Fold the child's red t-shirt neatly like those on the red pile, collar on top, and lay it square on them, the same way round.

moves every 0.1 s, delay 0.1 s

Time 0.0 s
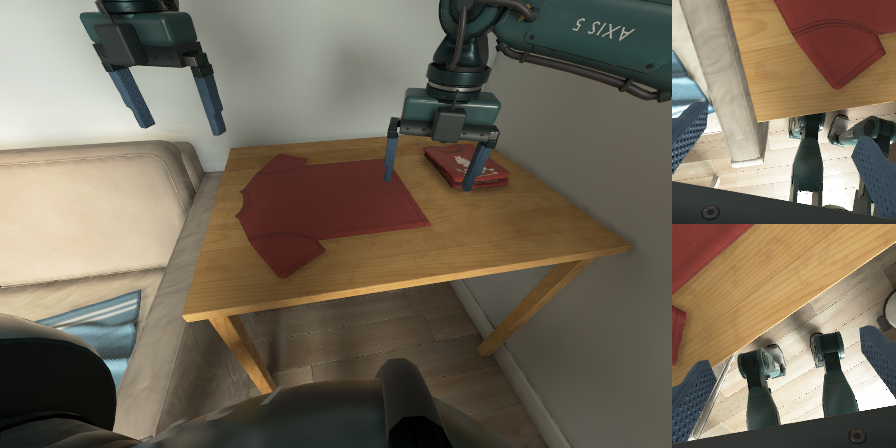C543 R534556335499600500598501478110e591514286 L442537342500600501598500479110e398488282 E513543

hold
B503498503
B510493512
B520486524
B530480536
B538475545
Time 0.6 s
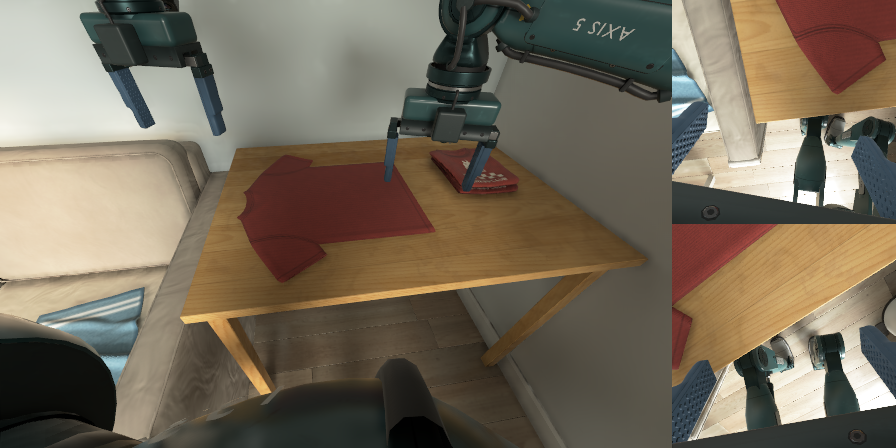C543 R534556335500600500598501478110e591514287 L442537342500600501598500479110e398488282 E513543

B545471552
B548469556
B549469557
B547470555
B544472552
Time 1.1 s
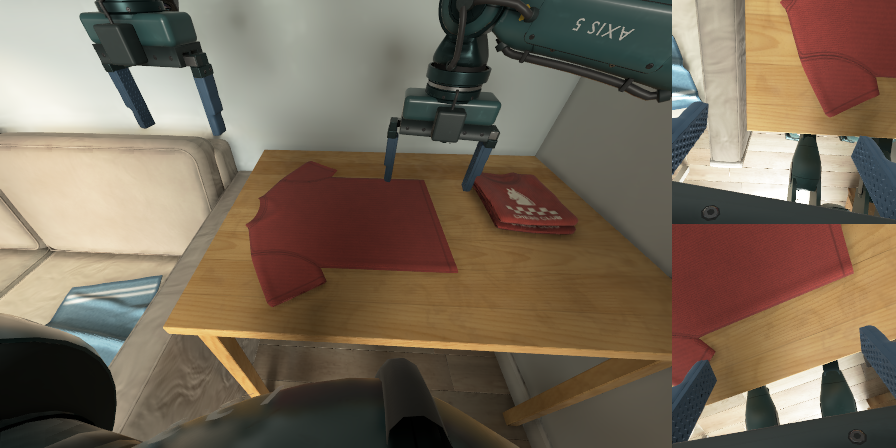C543 R534556335499600500598501478110e591514287 L442537342500600501598500479110e398488282 E513543

B538476545
B530480536
B521486525
B510493513
hold
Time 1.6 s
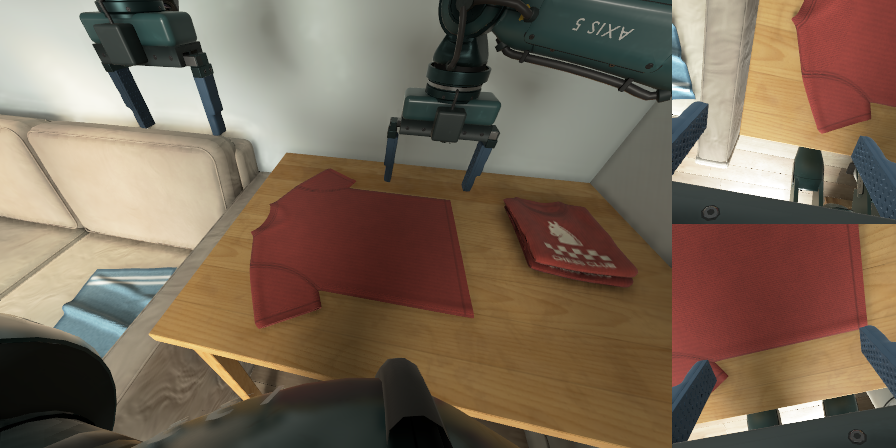C543 R534557335499600500598501478110e590514286 L442537342500600501598500479110e398488281 E513543

hold
hold
hold
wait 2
E497501
E480505
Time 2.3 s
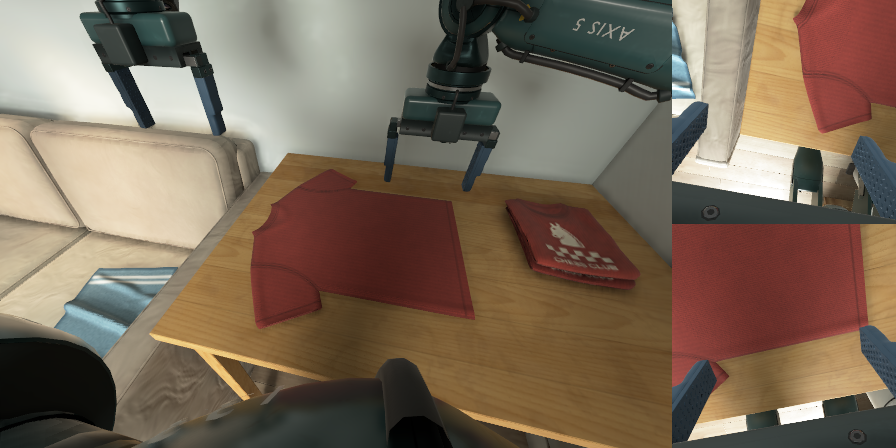C543 R534556335499600500598501478110e591514287 L442537342500600501598500479110e398488282 E513543

E455512
E436517
E437516
hold
hold
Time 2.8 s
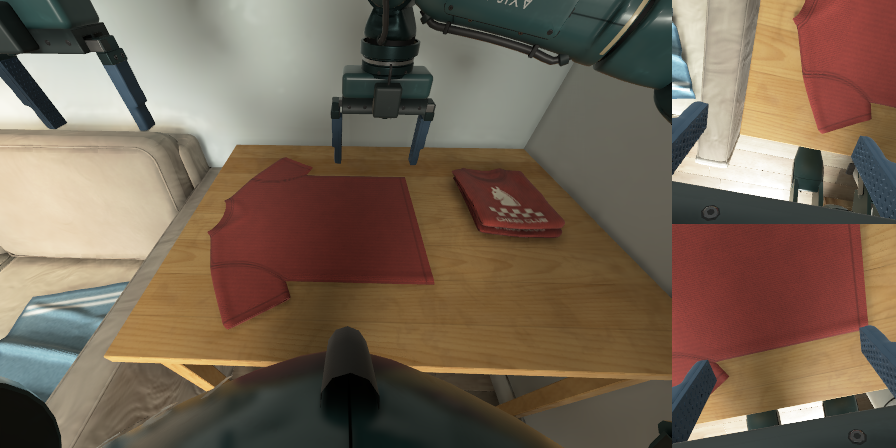C547 R507555342499600500600501503110e574513308 L417536326500600501600500503110e388487256 E499546

hold
hold
hold
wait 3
L498500499500499500500
L494501497500498500500
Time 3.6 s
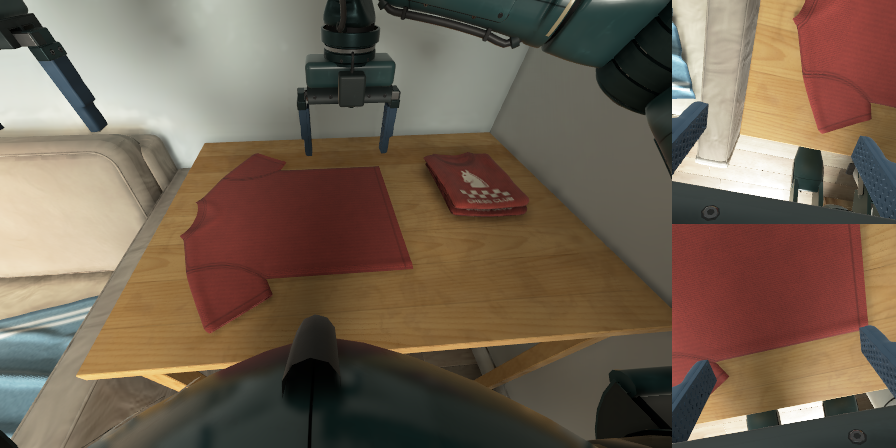C547 R503555342499600500600501507110e571513311 L412536322500600501600500508110e387487251 E496547

L490501495501496500500
L485502493501494501500
L481503490501493501500e493503485
L477505487501491500500e492504481
L475507484501490500500e489508479
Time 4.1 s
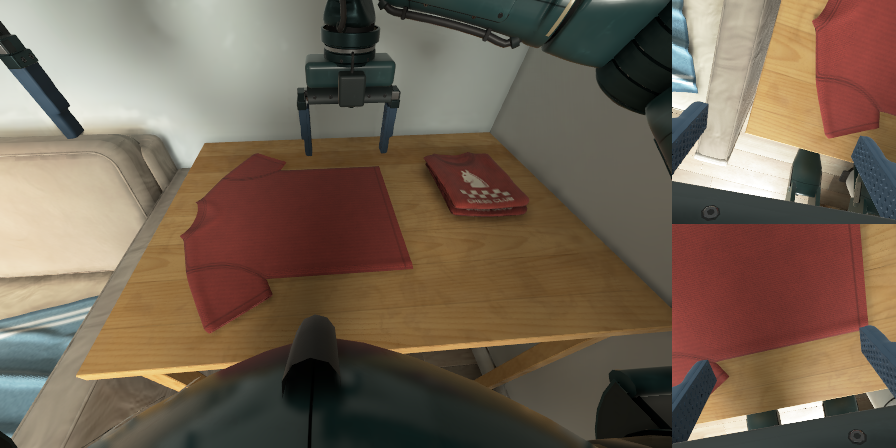C547 R503555342499600500600501507110e570513311 L403537317499600503598500520110e383489244 E496547

L474510482500489499500e487512478
L474513480500488499500e486514477
L475517479500487498500e485518476
L478521478500488497500e485522476
L482525478499489496500e485525477
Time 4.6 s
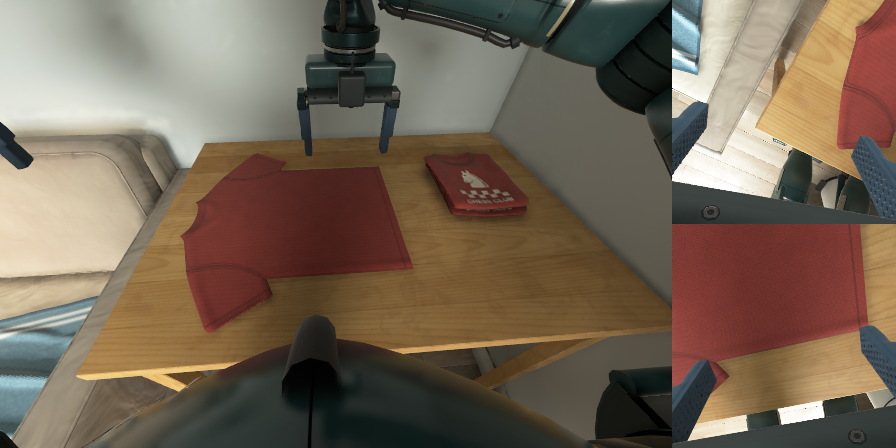C547 R503555342499600500600501507110e571513311 L390545306502600503591496541110e375498231 E496547

L488529480499489496500
L494532482499490495500
L502535485498492494500e487535488
L509536488498495494500e488537493
L517536492498497494500e489538498
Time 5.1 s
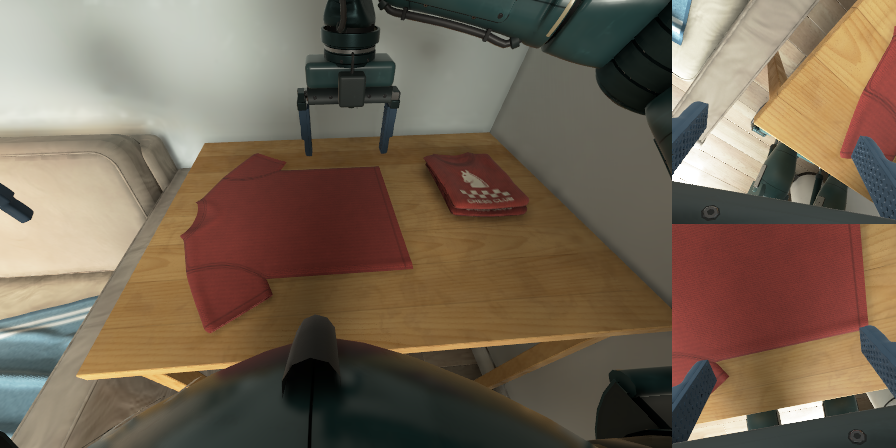C547 R503555342499600500600501507110e571513311 L389563297512599502583488555110e368516223 E496547

L524534496499499494500e491538504
L530531499499501495500e492540510
L536528502499503496500e493538517
L540524504500505497500e496532524
L543520504500507498500e498529526
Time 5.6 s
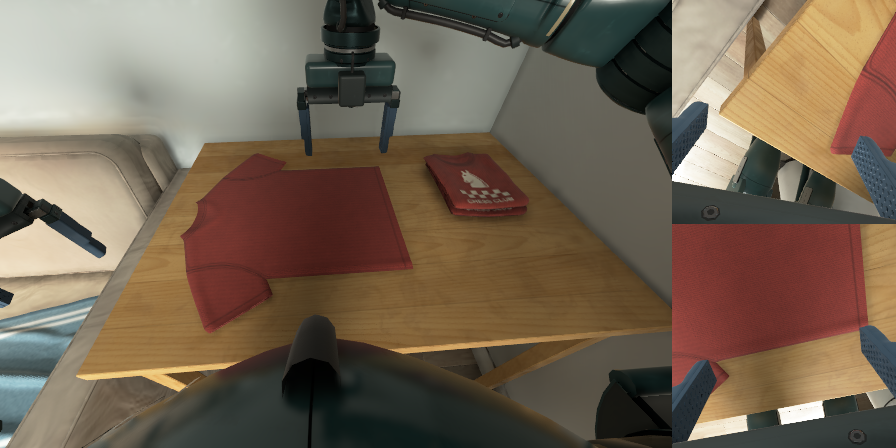C547 R503555342499600500600501507110e571513311 L406579298521598500583482553110e364536229 E496547

L544516504501509499500e500525530
L544512503502509501500e502518532
L542508502503510502500e504510533
L539505501504510503500e506506533
L536504499504510504500e508503534
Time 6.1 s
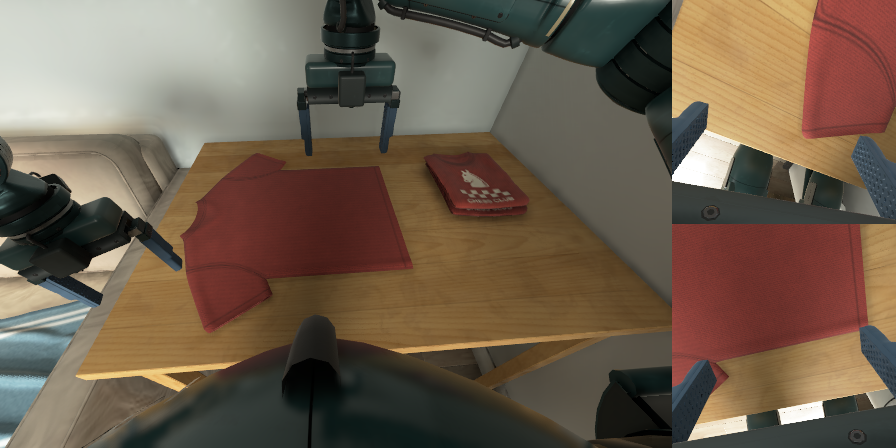C547 R503555342499600500600501507110e570513311 L429585299518598501591483537110e366545247 E496547

L532503497504510505500e508499532
L527502496505510506500e508495529
L523501496505509506500e509492527
L519500496504508506500e509491525
L515500496504507505500e510488521
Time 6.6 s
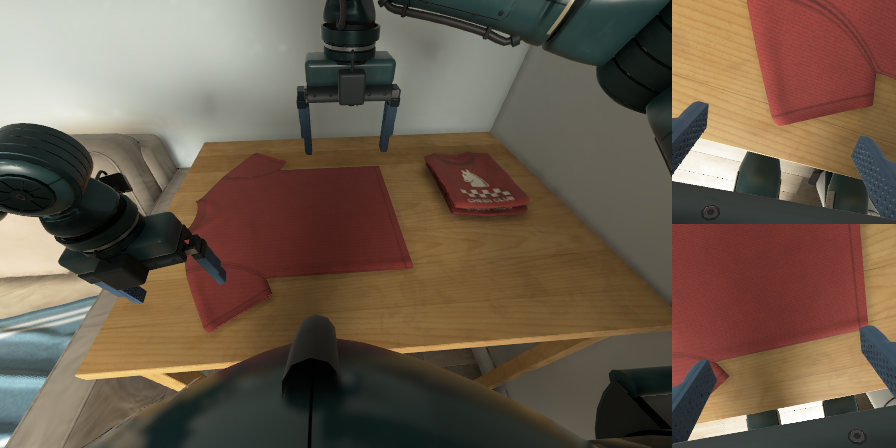C547 R503555342499600500600501507110e570513311 L443586297508599507598491519110e371542263 E496547

L511501496504506505500e508488517
L509500496504505505500e507490515
L507500496503504504500e507491512
L504500497502504503500e505493508
L502501498502503502500e504495505
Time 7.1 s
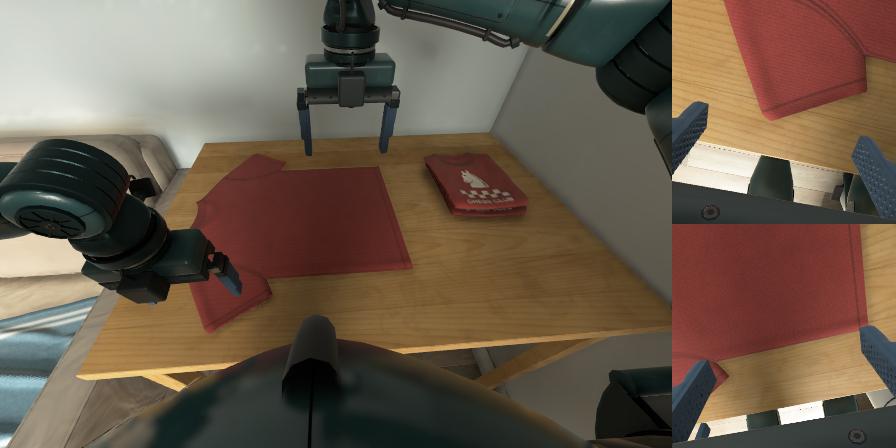C547 R503555342499600500600501507110e570513311 L448587295500599512600499510110e375537270 E496547

L502500499
L501500500501500501500
hold
L500500500500500500500
hold
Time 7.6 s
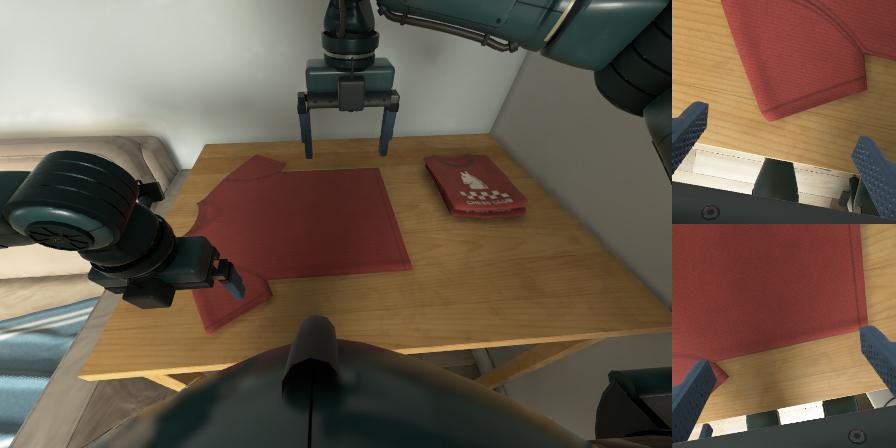C547 R503556342499600500600501507110e571513311 L448588295499599514600500508110e375537272 E496547

R500500500500500500495 L500500501499500500495
R503504498501500500500 L500501501
R506510496502500500492 L500502501500500500494
R508514494502500500500 L500503500
R510516493503500500492 L500504500500500500492
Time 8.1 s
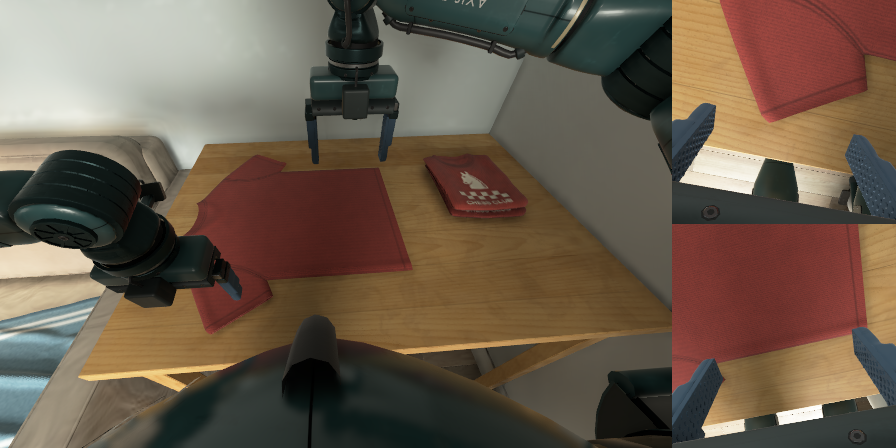C547 R505560340500600502600500507100e574515311 L448589295499599514600500508100e375538272 E496547

R511518491503500500500 L500505500
R513520490503500500492 L500506500500500500492
R513522490503500501500 L500506500
R514523491504499501491 L500506500500500500491
R514523490504499500500 L500506501
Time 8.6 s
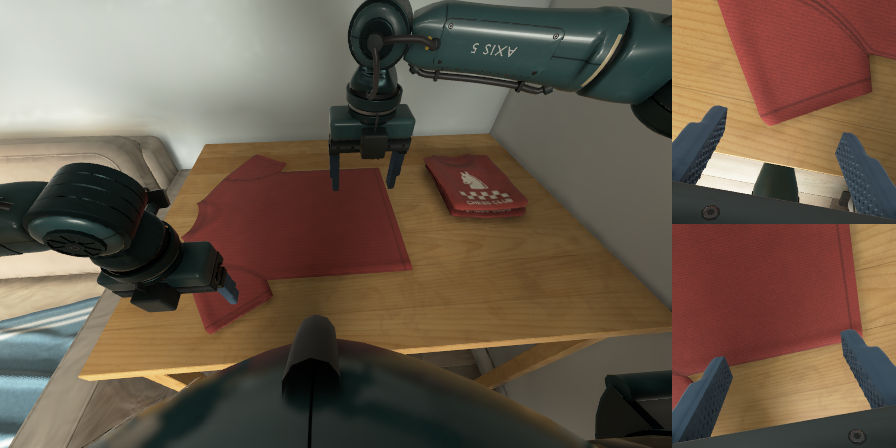C547 R511571336498600509600501508075e585520309 L448592295499599513600500508075e375539272 E496547

R515524489504500500491 L500506501500500500491
R515525489504500500500 L500506500
R515525489504500500492 L500506500500500500492
R515524489504500500500 L500506500
R514523490504500500492e517506492 L500506500500500500492
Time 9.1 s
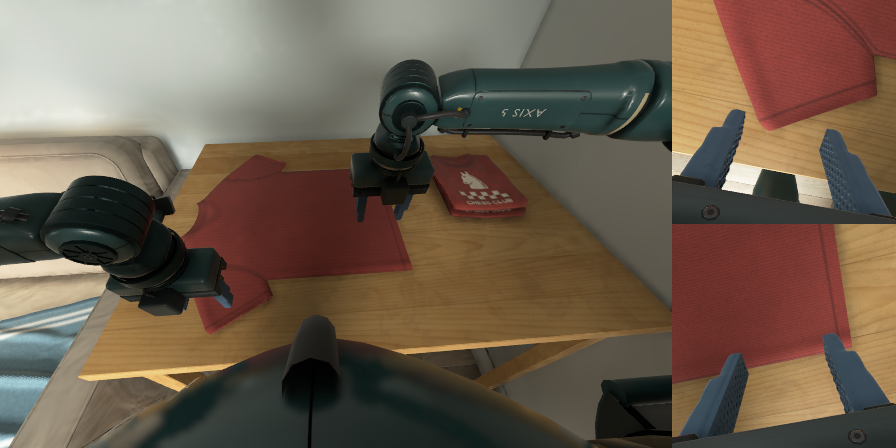C547 R520584330498599517600500508058e594525306 L448595296499599513600500508058e375541272 E496547

R514522490504500500500 L500506501
R513521490504500500494 L499506501500500500494
R512520491503500500500 L500505500
R511518492503500500496 L500504500500500500496
R510515493 L500504500
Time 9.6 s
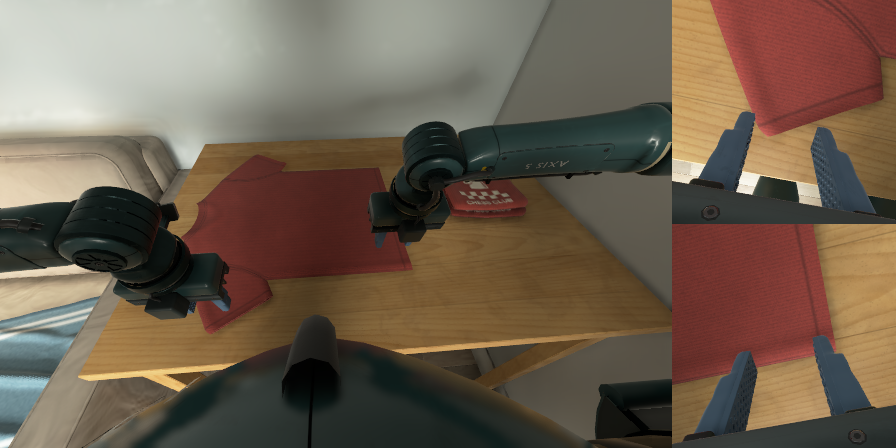C547 R526595325498597524600500508040e601530302 L448598296499599513600500508040e375543271 E496547

R509513494502500500500 L500504500
R505509496
hold
R500500500
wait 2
R500502501 L500502500
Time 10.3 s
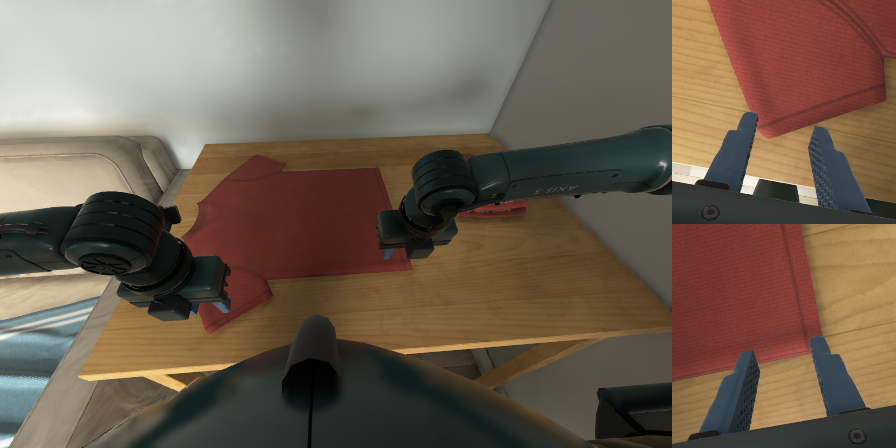C547 R529599323498597525600500508040e603532300 L448599296499599513600500508040e375543272 E496547

R500504501 L500505500
R500507500 L500507501
R500508500 L500508501
R501509501 L500509500
R501509501 L501509500
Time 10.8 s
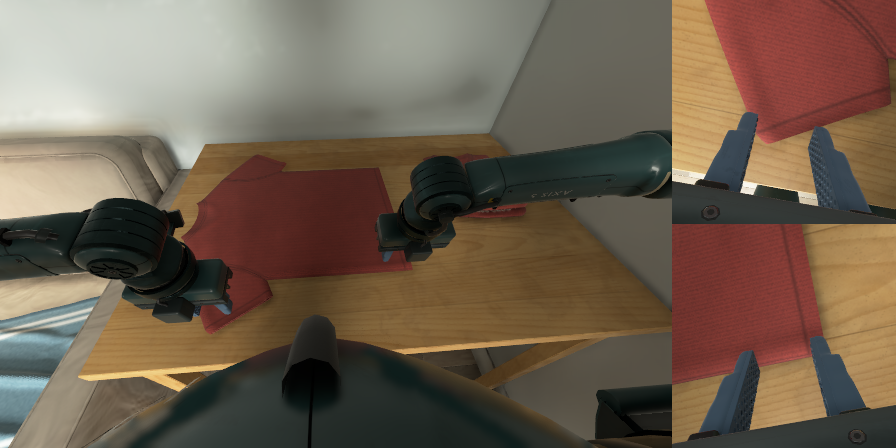C547 R529602323498597525600500508040e603534301 L448602296499599513600500508040e376545271 E496547

R501510501 L501510500
R500510500 L500510500
R500509500 L500509500
R500508501 L500508501
R501508501 L501508501
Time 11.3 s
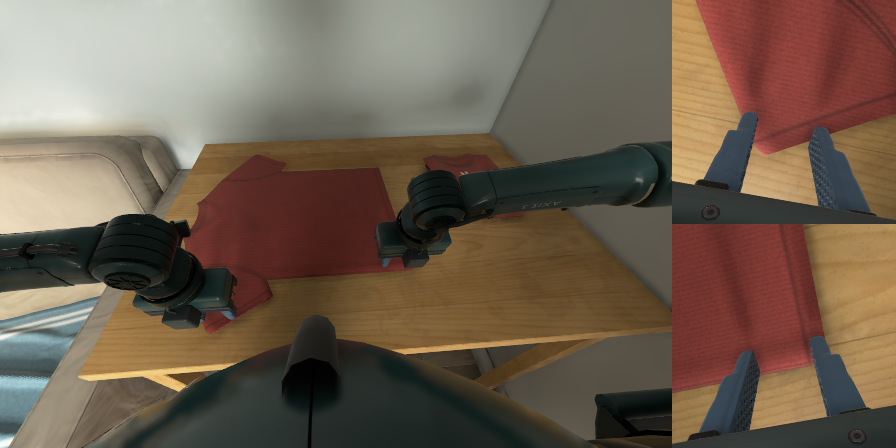C547 R529607324498597525600500508040e603536301 L448607296499599513600500508040e376547272 E496547

R501506501 L500507500
R500504500 L500504500
R500502500
hold
hold
R500502500500500500495 L500501500500500500495
